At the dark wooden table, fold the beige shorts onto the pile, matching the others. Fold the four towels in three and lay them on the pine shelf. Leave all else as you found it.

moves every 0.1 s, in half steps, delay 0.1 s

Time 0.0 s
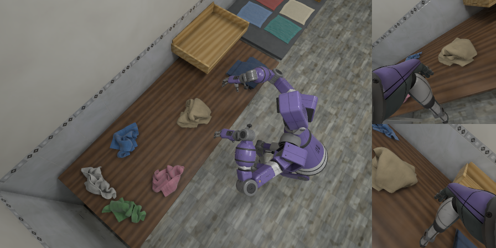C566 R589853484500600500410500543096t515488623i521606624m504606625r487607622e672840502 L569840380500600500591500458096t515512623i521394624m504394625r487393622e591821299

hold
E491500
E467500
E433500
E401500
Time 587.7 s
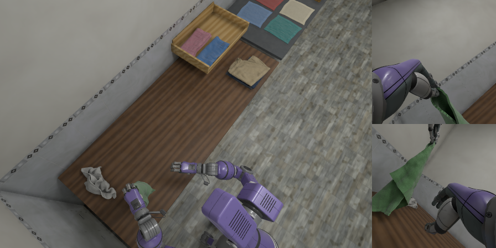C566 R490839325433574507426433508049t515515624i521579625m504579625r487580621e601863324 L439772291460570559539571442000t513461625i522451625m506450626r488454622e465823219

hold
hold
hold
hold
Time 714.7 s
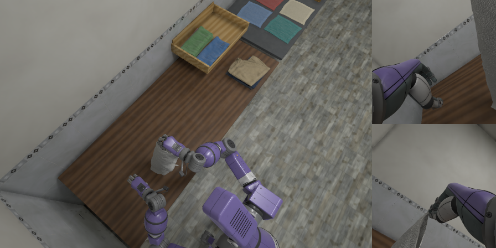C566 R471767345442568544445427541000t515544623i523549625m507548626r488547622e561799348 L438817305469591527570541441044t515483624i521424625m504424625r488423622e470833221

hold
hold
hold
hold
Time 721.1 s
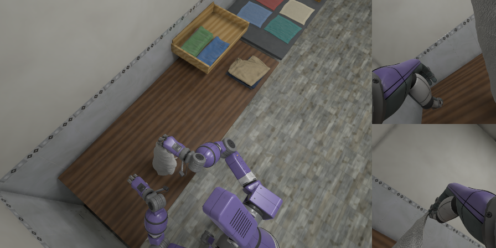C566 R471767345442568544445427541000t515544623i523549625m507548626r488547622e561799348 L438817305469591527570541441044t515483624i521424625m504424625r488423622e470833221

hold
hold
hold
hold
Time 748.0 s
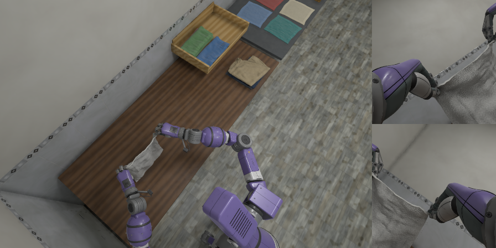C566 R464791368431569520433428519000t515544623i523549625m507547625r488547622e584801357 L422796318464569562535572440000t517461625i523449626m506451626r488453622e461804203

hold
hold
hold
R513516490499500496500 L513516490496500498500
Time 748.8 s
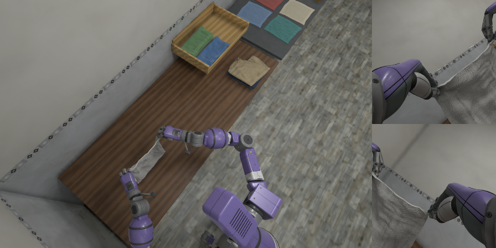C566 R469798364434572519430431520000t515544623i523549625m507547625r488547622e590802358 L428803314465572560536569437000t517460625i523449626m506451626r488453622e462806198

R528538478497500492500 L527538479492500496500
R528536478497500492500 L528536478493500495500
R527536476498500491500 L528536478493500495500
R528538478498498491500 L527536479492500496500
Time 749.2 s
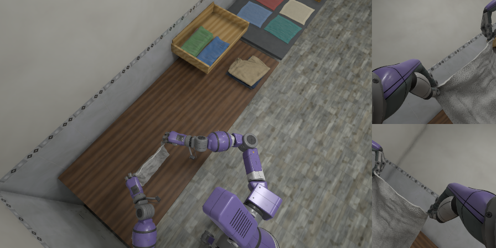C566 R475806359438576518427436521000t515544623i523549625m507547625r488547622e596805358 L434811309468576556539564434000t517460625i523449626m506451626r488453622e462809192

R528538478498498491500 L528536481492502496500
R530538477498500491500 L528538478492500496500
R528536478497500492500 L528536478492500496500
R527536476497500492500 L527534479493500495500
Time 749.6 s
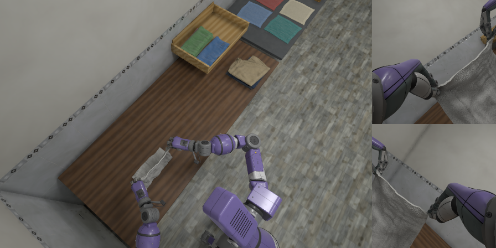C566 R481814355442580517423440522000t515544623i523549625m507547625r488547622e600806358 L439818305470580552540560431000t517460625i523449626m506451626r488453622e463811189

R528536478498500491500 L527536479492500493500
R530536477497500490500 L528536478491500495500
R530538477497500490500 L528536478492500496500e504500482
R528536478498500491500 L528536481492500496500
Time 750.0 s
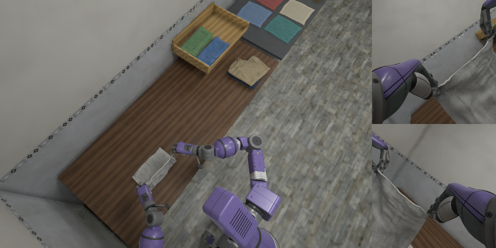C566 R488822349447584515420445523000t515544623i523549625m507547625r488547622e604808358 L446826300473584547542554427000t517460625i523448626m506451626r488453622e464813185

R527534479497500490500e517496499 L527534479491500495500
R527534479496500488500 L527534479489500493500
R526534477496500488500 L527534479489502493500
R526536477497500490500 L527536479491500495500
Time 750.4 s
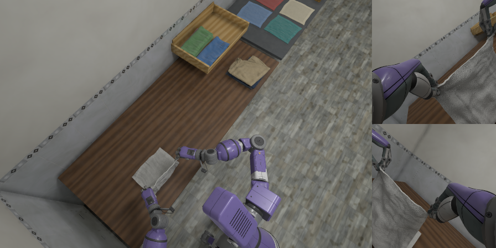C566 R494830344454588513416452524000t515544623i523549625m507547625r488547622e608809357 L452834295476588542544548424000t517460625i523448626m506451626r488453622e465813182

R528534478497500490500 L528534481491500495500
R528534478497500487500 L528534481489500493500
R526534477497500487500 L530534479489500493500
R527536479496500488500 L527534479489500496500
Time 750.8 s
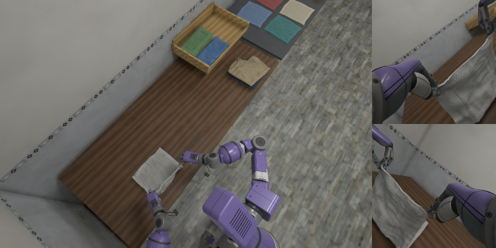C566 R501837339461591511412460525000t515544623i523549625m507547625r488547622e611810357 L458842290480591535546540421000t517460625i523448626m506451626r488453622e466815179

R528536478497500490500 L527534479489500496500
R528534478497500490500 L528536478489500493500
R526534477497498490500 L527534479489500493500
R526534477496498488500 L528534481489500493500
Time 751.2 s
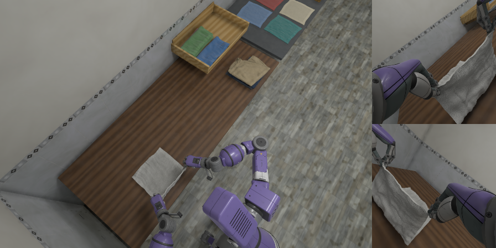C566 R508846334470595508409469526000t515544623i523549625m507547625r488547622e613812356 L465851285484595527548531418000t518460625i523448626m506451626r488453622e468817177

R525534480496500488500 L528534481491500495500
R527534479497500490500 L527534479491500495500e503502495
R527534479499500488500 L527534479491502495500e503500498
R527534479499500488500 L525534480491502495500
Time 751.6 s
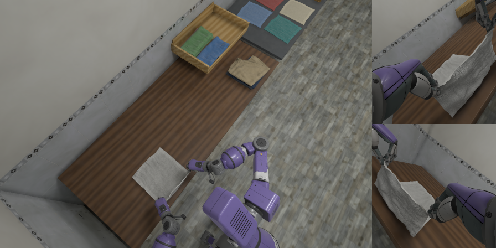C566 R514854329477597506406477527000t515544623i523549625m507547625r488547622e615813355 L471858280488597520549523416000t518460625i523448626m506450626r488453622e468818176

R525532480497500490500 L524534482491500495500
R516520488 L516518488i495523489
L508506497496500498500
hold
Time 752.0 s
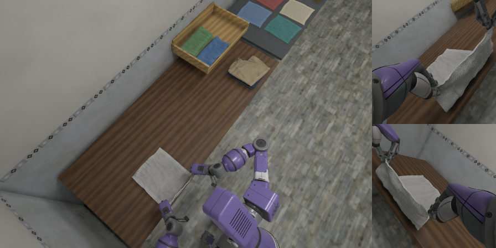C566 R518860325483598505405482527000t515544623i523549625m507547625r488547622e616814355 L476864276491598515549518415000t517460625i523448626m506450626r488453622e469819176

L498500501500500500500
hold
hold
hold
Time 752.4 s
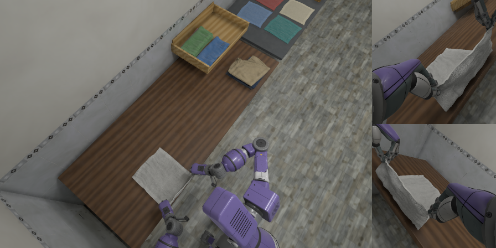C566 R518860326483598505405483527000t515544623i523549625m507547625r488547622e615814355 L476864277491599515549517415000t517460625i523448626m506451626r488453622e469819176

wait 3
R489502509500500497500 L491502507499500498500
R476504518498500494500 L481506518496500498500
R473506524498500494500e472496504 L477506523495500497500
R473506524498500494500e474494505 L478506520495500497500
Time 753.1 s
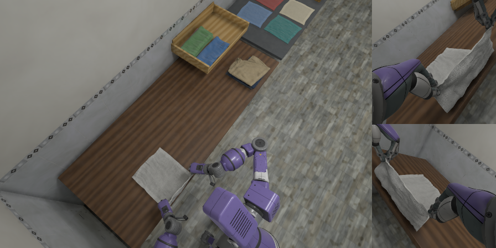C566 R516860327485599504405485527000t515544623i523549625m507547625r488547622e613815355 L474865278492599514549516414000t517460625i523448626m506451626r488453622e468820178

R474504523498500494500 L479504519495500497500
R473506521498500494500 L479506519495500497500
R473510524499500493500 L476510521493500498500
R471514525499500493500 L477514523493500498500
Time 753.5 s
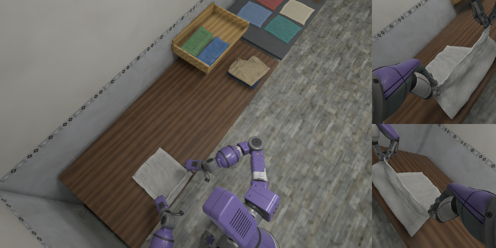C566 R509862333490600502404490527000t515544623i523549625m507547625r488547622e606814357 L468866283495600509550510414000t517460625i523448626m506450626r488453622e466820184

R471516525498500491500 L477514523492500496500
R473516524498500491500 L478514520493500495500
R471516525498500491500 L478514520493500495500e494496528
R473516524498500491500 L478514520492500496500
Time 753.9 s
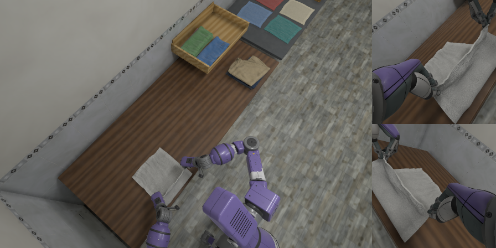C566 R504865338496600501404496527000t515544623i523549625m507547625r488547622e601815357 L464869287498600504550504413000t518460625i523448626m506450626r488453622e465821189

R478518520498500494500 L481514518493500498500
R481520518499500496500 L485518514495500497500
R483520514499500496500 L487516513496500498500
R483522514499500496500 L489516511496500498500
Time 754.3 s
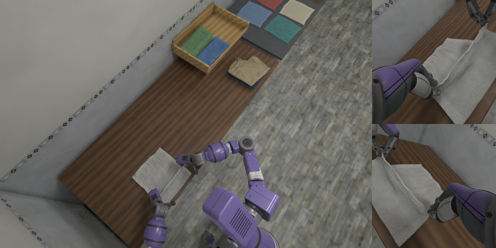C566 R499869343502600499404502527000t515544623i523549625m507547625r488547622e593817356 L460873291501600498550498413000t518460625i523448626m506450626r488453622e464821196

R483522514499500496500 L487518513495500497500
R484522515501500494500 L487518513495500497500
R484522515499500493500 L486516511496500498500
R484522515498502494500 L487516510496500498500
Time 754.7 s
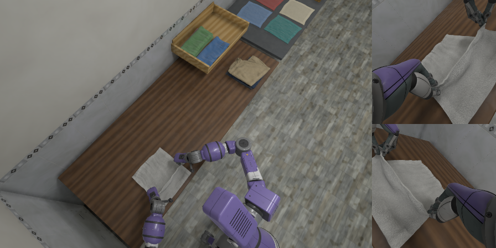C566 R495874346506600498404507527000t515544623i523549625m507547625r488547622e588818355 L457877294504600494550493414000t518460625i523448626m506450626r488453622e464822200

R484522512499500496500e479500496 L489518511496500498500
R487524510500500497500 L490518510496500498500
R489524511500500497500 L490520510
R490526510 L490520510497500500500
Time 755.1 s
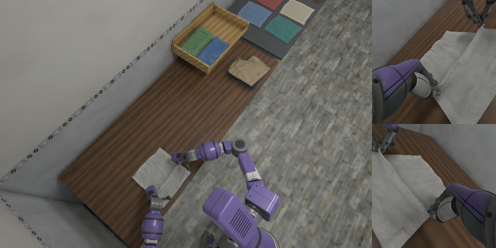C566 R492879348509600497404510527000t515544623i523549625m507547625r488547622e585819355 L455880296505599491550490414000t518460625i523448626m506450626r488453622e464823203

R487524510499500498500 L490520510497500500500
R489524511499500496500 L491520507498500497500
R489524509 L491520507498500497500
R489522509500500497500 L491518507497500500500
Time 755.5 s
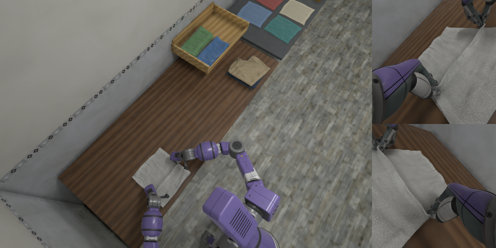C566 R489885351512599496405513527000t515544623i523549625m507547625r488547622e580822353 L452885298507599489549487414000t518460625i523448626m506450626r488453622e465825208

R494514505 L495510507
hold
R501500502 L500500500
hold
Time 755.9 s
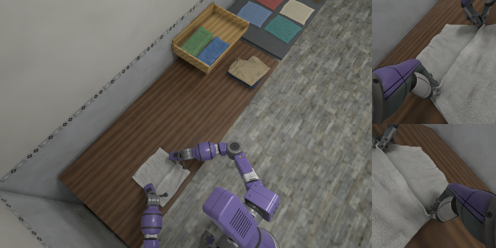C566 R488888352513599496405514527000t515544623i523549625m507547625r488547622e579823352 L451887299507599488549486414000t518460625i523448626m506450626r488453622e465826209

hold
R497498502 L496500501
R491498505 L491498505
R489498506 L489498506
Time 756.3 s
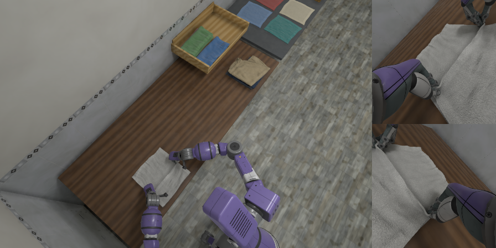C566 R488887352513599497405514527000t515544623i523549625m507547625r488547622e579822352 L451887299506599488549486414000t518460625i523448626m506450626r488453622e465826209

R491498505 L489500506
R492500506 L491500505
R492502506 L492500506
R494502505 L492502506
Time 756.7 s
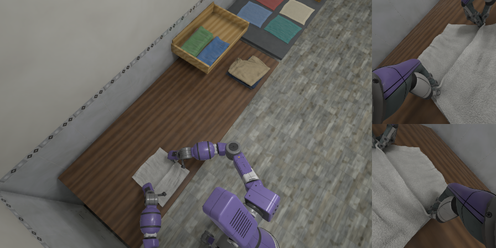C566 R486887354513599496405514527000t515544623i523549625m507547625r488547622e576823351 L448887300506599488549486414000t518460625i523448626m506450626r488453622e466825211

R494504505 L494502505
L497502502
hold
hold
R500500500
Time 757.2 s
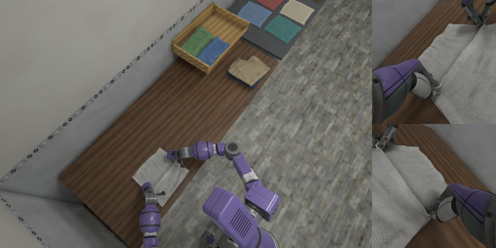C566 R485888354513599496405514527000t515544623i523549625m507547625r488547622e576823351 L448888301506599488549486414000t518460625i523448626m506450626r488453622e466826212

Rt504527486i496480490m498492495 Lt502467484i496523489
Rt502517491i497489495m497498497r499505500 Lt500478490i497514494m498504497r499494501
Rt501498499i499503499m498508500r500510500 Lt498500497i499495500m499490499r499483502
Rt500483501i499511499m499514500r499521502 Lt498515500i499484499m499481500r500482500
Rt501481502i500515501m499512501r500515501 Lt498518500i499484499r500483499
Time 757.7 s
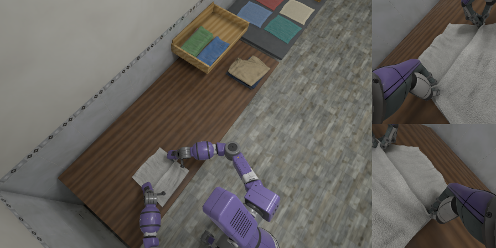C566 R485888354513599497405514527000t513541623i522554625m505554625r487557622e576823351 L448888301506599488549486414005t516462623i521442626m504442625r487440623e466826212

Rt502481502i499516500m499513501r500510499 Lt499517501i499484499m500486500r501490499
Rt501493500i499509500 Lt499507500i500494500m500494500
Rt500499500i499502500m500504500 Li500499500m500498500
Rt500502500 Lt500499500r500499500
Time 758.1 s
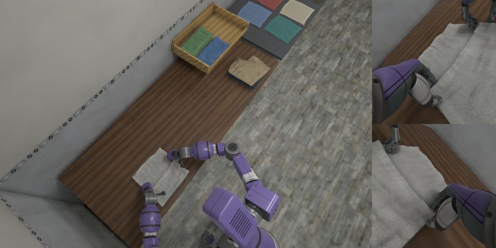C566 R485888354513599497405514527027t515525624i521568625m504566626r487567621e576823351 L448888301506599488549486414034t515478624i521428626m504429625r488430622e466826212

Rt500502500i500498500
hold
hold
L500498500
R500498500
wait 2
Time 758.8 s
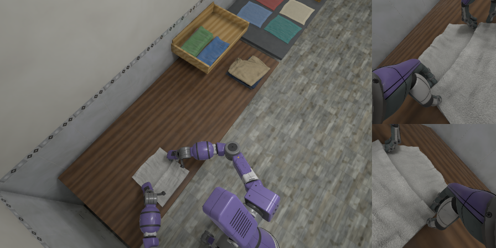C566 R485888354513599497405514527024t515527624i521566625m504566626r487567621e576823351 L448887301506599488549486414032t515477624i521429626m504429625r488429622e466825212

hold
hold
R497488502498500501500t500494500i500506500m500506500r500506500 L497488502t500506500i500495500m500495500r500494500
R495476504500500503500t500489500i500512500m500511500r500511500 L495478504503500500500t500509500i500491500m500491500r500491500e495484497
R494472505501500504500t500488500i500512500m500512500r500512500 L494472505504500502500
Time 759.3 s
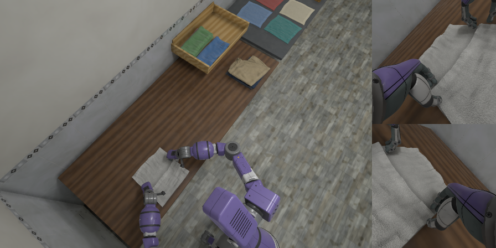C566 R484886355513599496405513527030t515524624i521569625m504569626r487570621e576822351 L447886302506599488549487414037t515479624i521427626m504427625r488426622e466825212

R495474504501500504500 L495474504504500502500
R495474504501500504500 L495474504504500502500
R491474507502502506500 L491474507505498503500
R473480521503516508500e483490498 L470482523507484505500
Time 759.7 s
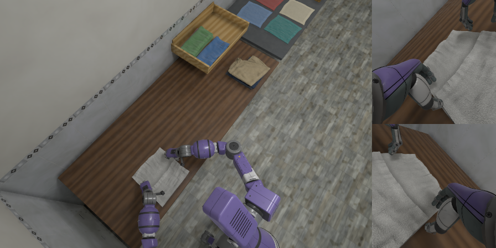C566 R483879356508600497404509528050t515514624i521579625m504579626r487580621e576820352 L445879303504600492550491414050t515485624i521421626m504420625r488420622e464822211

R456488534505528509500e464494490 L450490539508472507500
R445494540505532509500e454500483 L440492547508466507500
R445496540505532509500e450504478 L440496547509468505500
R453506534503522508500e454506477 L450508539507480505500
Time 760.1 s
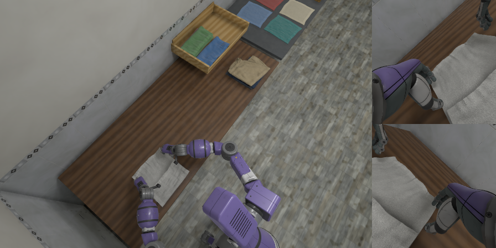C566 R472877364502600499413502549050t515514624i521579625m504579626r487580621e567820349 L433877312501600499568498427050t515485624i521421626m504420625r488420622e466822222

R461518528 L457518533502492503500
R465526527501502502500 L461524531501496502500
R468524525500502500500 L464524528
R481514515 L478516517
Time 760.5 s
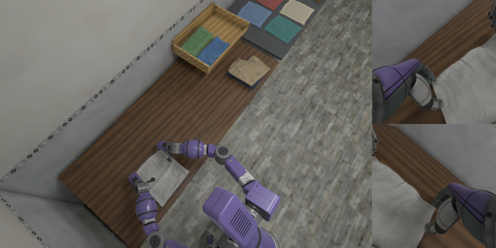C566 R464882370500600499415501553050t515514624i521579625m504579626r487580621e557821343 L424882319501600500572500430050t515485624i521420626m504420625r488420622e470823233

hold
R500500500
hold
R500504500 L500502500
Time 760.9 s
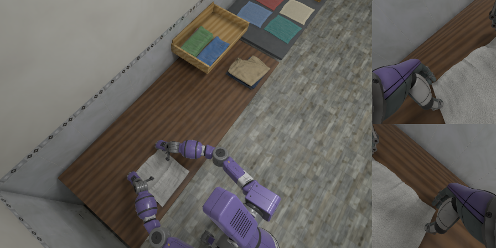C566 R463882371500600499415500553050t515514624i521579625m504579626r487580621e556822342 L424882320500600500572500430050t515485624i521420626m504420625r488420622e471823235

R498510501 L498510501
R500520503 L495520504499500498500
R498524501499500498500 L494526505
R500524503 L495524504497498500500
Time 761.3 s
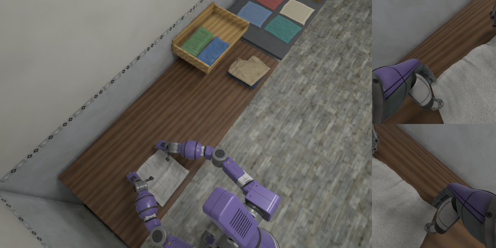C566 R463886371501600499415501553050t515514624i521579625m504579626r487580621e554823340 L423886321501600500572499430050t515485624i521420626m504420625r488420622e473824238

R498520501 L497520502
R500514500 L498514501
R500512500 L500512500
R500512500 L500512500
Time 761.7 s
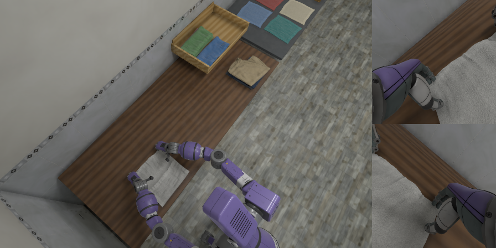C566 R463889371501600499415501553050t515514624i521579625m504579626r487580621e554825339 L422889321501600499572498431050t515485624i521420626m504420625r488420622e475825240

R500508500 L500508500
hold
hold
Rt500506500i500495500m500495500r500495500 L500504500499500498500t500494500i500505500m500505500r500505500
hold
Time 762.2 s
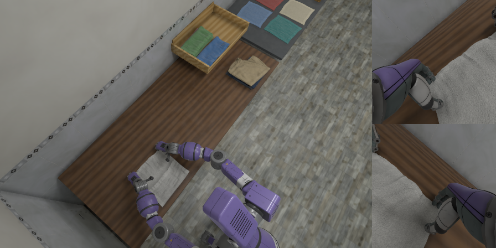C566 R463890371500600499415501553050t515514624i521579625m504579625r487580621e553825338 L422890321500600499572499431050t515486624i521421625m504421625r488420622e475826240

Rm500495500r500495500 Lt500494500i500505500m500505500r500506500
Rt500504500i500495500m500495500r500495500 Lt500495500i500506500m500505500r500506500
Rt500504500i500495500m500495500r500495500 Lm500505500r500506500
Rt500504500i500495500m500495500r500495500 Lt500496500i500506500m500505500r500506500
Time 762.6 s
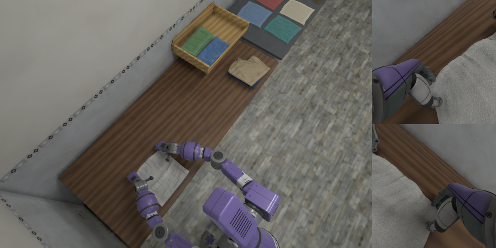C566 R462890371500600499415501553040t515519624i521574625m504574625r487574621e553825338 L422890321501600499572499431039t515480624i521426626m504426625r488427622e475826241

Rt500504500i500495500m500495500r500495500 Lt500496500i500506500m500505500r500506500
Rt500504500i500495500m500495500r500495500 Lt500495500i500506500m500505500r500506500
Rt500505500i501495500m500495500r500495500 Lt500495500i500506500m500505500r500506500
Rt500505500i501495500m500495500r500495500 Lt500495500i500506500m500505500r500506500
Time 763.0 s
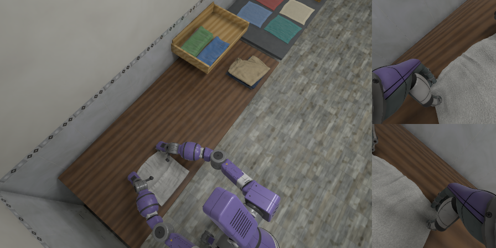C566 R463890371500600499415501553029t515523625i520568625m504566625r487567621e553825338 L422890321501600499572499431028t515476625i521433626m504433625r488436622e475826241

Rt500505500i500495500m500495500r500495500 Lt500494500i500507500m500505500r500506500
R500504500500500497500t500506500i500495500m500495500r500495500 Lt500494499i500507499m500505500r500506500
Rt500506500i500495500m500495500r500495500 Lt500494499i500507499m500505500r500506499
Rt500506500i500494500m500495500r500495500 Lt500494500i500506500m500505500r500506499
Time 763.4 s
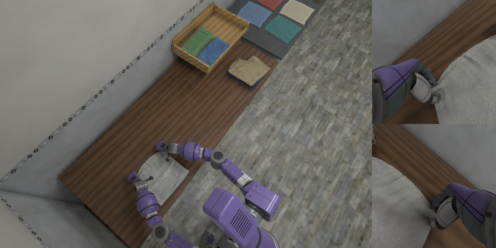C566 R463890371501600499415501553019t515528625i521562626m504561625r487561621e553825338 L422890321501600499572499431017t515471625i521439626m504439625r488442622e475826241

Rt500506500i500494500m500495500r500495500 Li500505500m500505500r500506500
Rt500507500i500494500m500495500r500495500 Lt500495500i500506500m500505500
Rt500507500i500494500m500495500r500495500 Lt500493499i500507499m500505500r500505500
Rt500508499i500493499m500494499r500495500 Lt500492499i500507499m500505500
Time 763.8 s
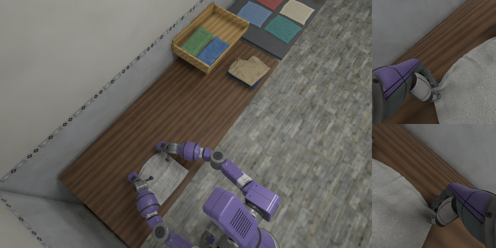C566 R462890371501600499415501553008t515533625i521556626m504556626r487555622e553825338 L422890321501600499572499431008t515468625i521444626m504444626r488449622e475826241

Rt500510499i500492499m500494500r500495500 Lt501492499i500508498m500506499
Rt500505499i500492498m500494500r500495500 Lt501497499i500503499m500506499
Rt500505498i500497499m500494499 Lm500507499
Rt501520494i499490497m500495497 Lt501484495i499510496m500504497
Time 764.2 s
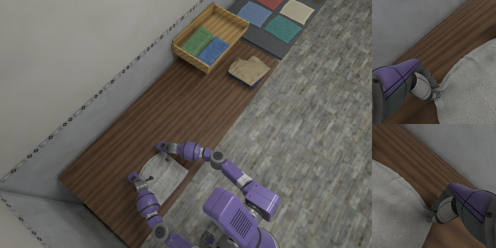C566 R462890371501600499415501553003t515534627i521552626m504552627r487549622e553825338 L422890321501600499572499431003t515466625i522447626m504448626r488453622e475826241

R503506500t502533488i498485494m501493495 Lt503472490i498517494m500506496
Rt504542482i497480491m501491494 Lt504464484i497521490m501508494
Rt504540482
Rm500488494
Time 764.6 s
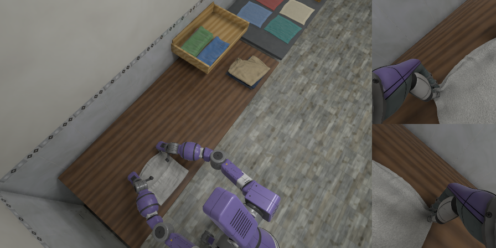C566 R463890371501600499415502553001t516535626i522551626m505552626r487547622e553825338 L422890321501600499572499431000t515463625i522448626m505449626r488453622e475826241

hold
hold
Rt504540482
hold
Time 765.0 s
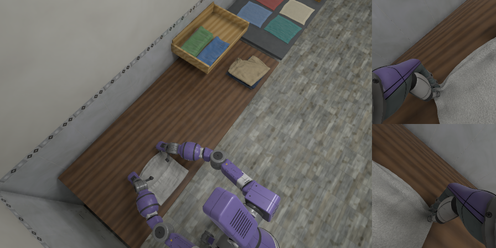C566 R463890371501600499415502553001t515536626i522551626m502552627r487547622e553825338 L422890321501600499572498431000t515463625i523449626m506448626r488453622e475826241

hold
Ri496479490
hold
hold
Rt504540482
hold
hold
Lm499510495
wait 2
Li496520491
hold
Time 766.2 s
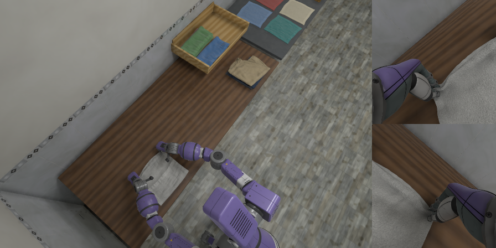C566 R463890371501600499415502553001t515536626i523551626m502552627r487547622e553825338 L422890321501600499572498431000t515463625i523449626m505449626r488453622e475826241

hold
R500496500 L502496499i497521490
R502488499501500502500 L503486498501500502500
R502482499 L503480498i497521490
